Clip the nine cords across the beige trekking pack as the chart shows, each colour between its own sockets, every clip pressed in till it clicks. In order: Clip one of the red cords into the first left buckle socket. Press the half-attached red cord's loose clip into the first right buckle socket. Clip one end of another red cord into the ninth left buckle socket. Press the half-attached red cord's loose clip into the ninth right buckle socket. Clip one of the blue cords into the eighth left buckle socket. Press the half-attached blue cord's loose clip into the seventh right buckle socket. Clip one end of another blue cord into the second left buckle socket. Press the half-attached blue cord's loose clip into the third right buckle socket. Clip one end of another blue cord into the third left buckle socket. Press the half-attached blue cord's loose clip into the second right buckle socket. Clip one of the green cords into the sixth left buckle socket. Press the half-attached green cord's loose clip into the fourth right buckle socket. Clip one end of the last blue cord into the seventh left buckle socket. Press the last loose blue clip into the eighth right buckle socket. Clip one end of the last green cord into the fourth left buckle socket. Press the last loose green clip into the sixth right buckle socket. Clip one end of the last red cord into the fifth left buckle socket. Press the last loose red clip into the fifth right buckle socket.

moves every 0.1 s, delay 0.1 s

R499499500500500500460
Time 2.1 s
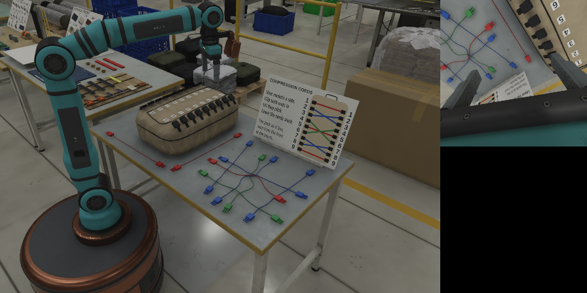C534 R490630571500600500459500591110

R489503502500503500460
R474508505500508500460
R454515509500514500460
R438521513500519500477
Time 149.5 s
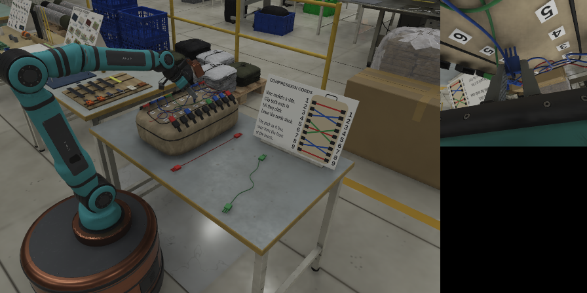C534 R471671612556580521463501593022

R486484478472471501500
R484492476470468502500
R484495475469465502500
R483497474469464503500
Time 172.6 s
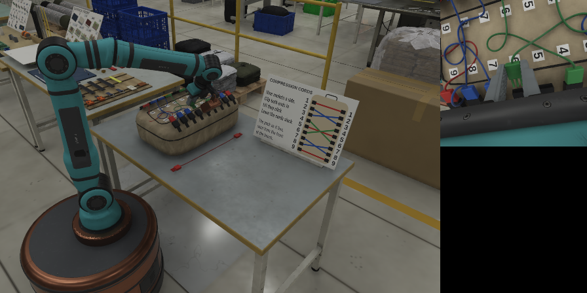C534 R467671593459584535568502574022

hold
hold
R503501497500500499500
R505504494500501497500
R507506492
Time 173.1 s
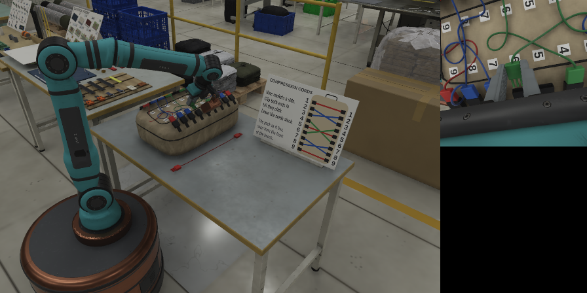C534 R467671592459584535567502574022

R507506492
R507506492
R508506492
R508506492
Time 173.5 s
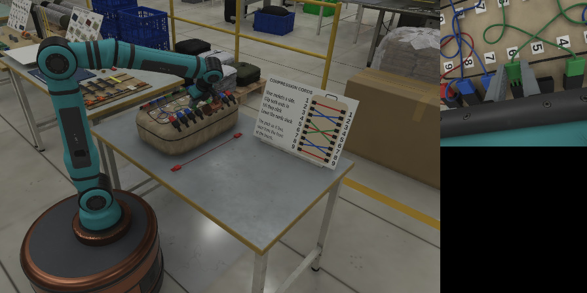C534 R469673590461585535568500573022

R507506492
hold
R504503495
hold
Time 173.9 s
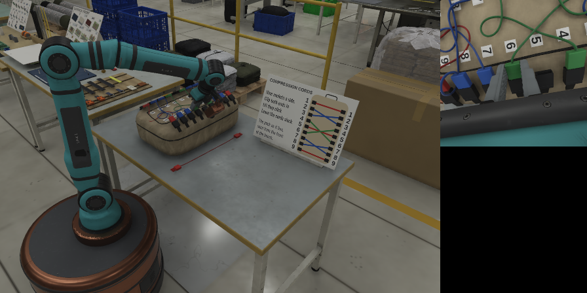C534 R471675589461585536568500573022

hold
R502502497499500499512
hold
hold
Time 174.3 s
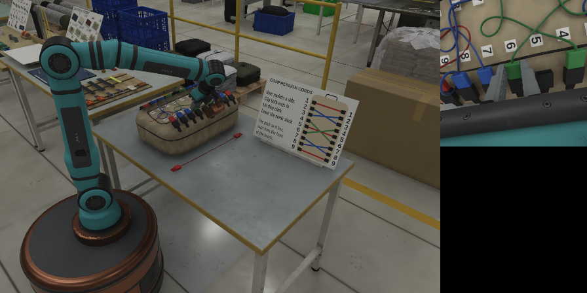C534 R471675588461585536568501573032

hold
R500490497
R503475494501499499500
R502464483503493494500
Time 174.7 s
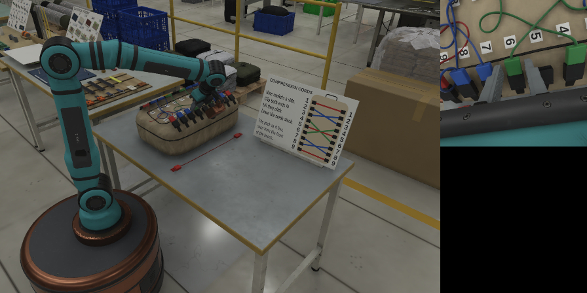C534 R472674587461585535568501573034

R498461469505483485500
R491468456507473476500
R485478448507466470500
R481489446506462467500
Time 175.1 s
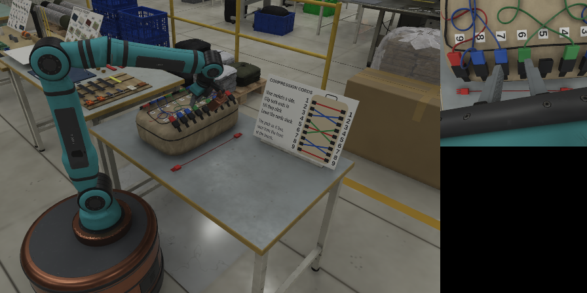C534 R472664578469589534553486584034

R480500445504460467500
R480510445501459467500
R479519444499458467500
R479528444497458467500
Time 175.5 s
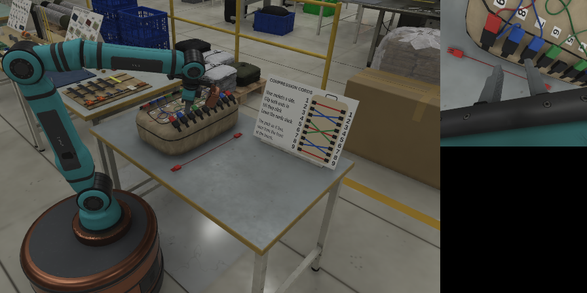C534 R465665559490595529500471596034

R479537444494457468500
R480547447492459470500
R482558451491463473500
R484568459491469478500
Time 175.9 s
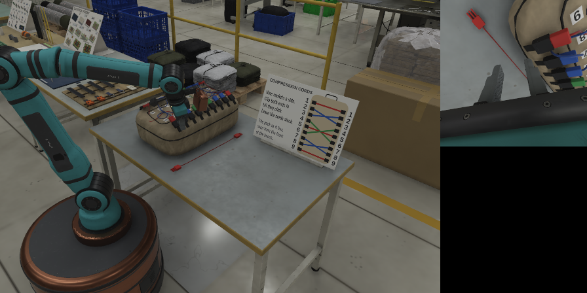C534 R460675545508597525456481588034

R487575468492476483500
R491574478494484488500
R494565487496491493500
R496548493498495496500
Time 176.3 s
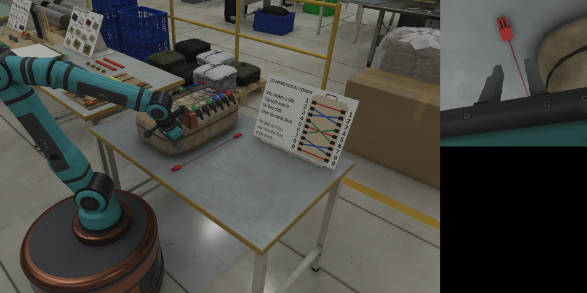C534 R457697535520596521433497574034

R498528497
hold
R499504499
hold
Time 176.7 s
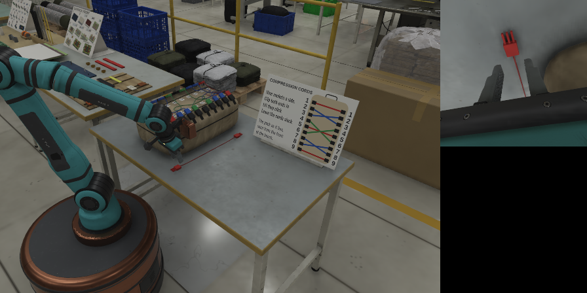C534 R456707534521595521431500572034

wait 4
R500500501
hold
hold
R499499500
